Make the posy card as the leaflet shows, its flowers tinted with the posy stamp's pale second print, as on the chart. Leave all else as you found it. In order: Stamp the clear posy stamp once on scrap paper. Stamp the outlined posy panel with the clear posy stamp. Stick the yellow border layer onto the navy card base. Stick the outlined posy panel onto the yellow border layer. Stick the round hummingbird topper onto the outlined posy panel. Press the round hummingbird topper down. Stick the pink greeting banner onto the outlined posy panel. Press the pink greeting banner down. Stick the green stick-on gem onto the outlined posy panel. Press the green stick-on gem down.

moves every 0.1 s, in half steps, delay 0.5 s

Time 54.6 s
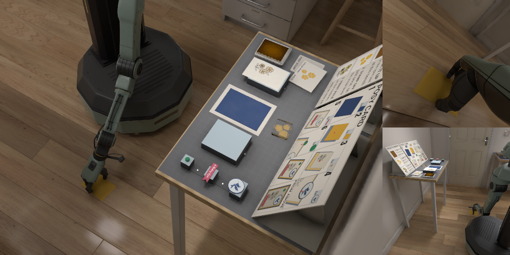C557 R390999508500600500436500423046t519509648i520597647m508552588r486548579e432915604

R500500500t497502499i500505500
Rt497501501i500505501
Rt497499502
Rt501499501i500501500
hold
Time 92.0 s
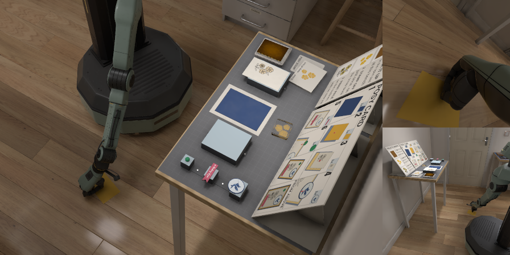C557 R387999501504599509415508449000t523546626i526562627m508552584r487548575e426903577

Ri498507504
Ri498507505
R500500500500500500500t500501500
Ri498507505
hold
Ri498506504
Rt500498501i498508504
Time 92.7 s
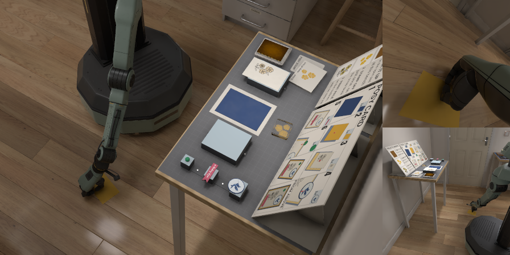C557 R387999501504600508415508448000t522543628i525567629m508553590r487549579e426904577

R500506504t500495500i498512503
R500506506t500494500i497514503
Ri497514503
Ri498512503
hold
hold
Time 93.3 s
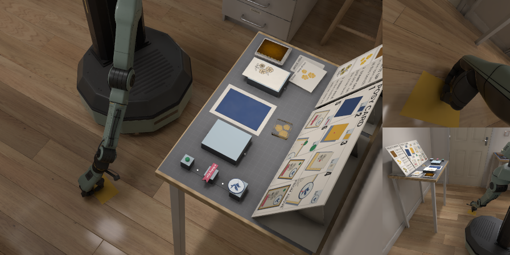C557 R387999501504600508415508448000t522543629i524569631m508553590r487549579e427904578

Ri498506503
Ri499505503
Ri499504503
Ri499503504
Ri499502504
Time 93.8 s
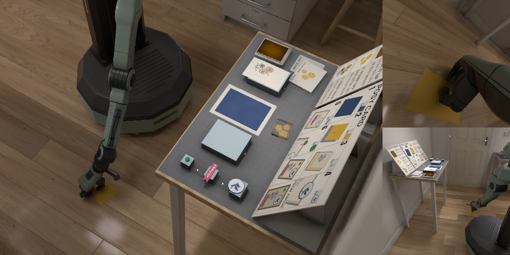C557 R387999501504600507415507448009t522538628i523579630m508553590r487549579e427904578

hold
Ri499502503
R503510510497500508500
R505510512491500519500
R507510512489498523500i499502502
R507508510487498523500
R507506510493500514500i500501501
R502506506498500506500i500499501
Rt500499501i500498500
hold
